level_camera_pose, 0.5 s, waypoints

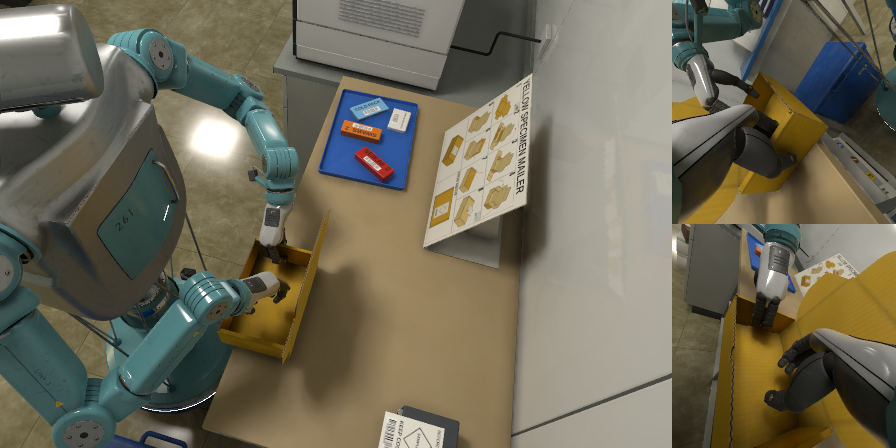R -90 922 386, 1 100 0, 80 -1 60, 40, tips 15 20 124, 21 74 125, 4 74 125. L -59 957 529, 26 96 -8, 28 0 96, 3, tips 17 -40 123, 23 -58 124, 5 -58 125. Base. Camera 1843, 6 84 54, 100 -7 0
R478731346501600500580499560040t500500500i500500500m500500500 L485739382526596492528500596003t500500500i500500500m500500500 B500500500

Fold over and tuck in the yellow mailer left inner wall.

R473720339512599501551493586040m500499500 L485742382525596491528501596000t502474488i498516493m500511494 B500501500
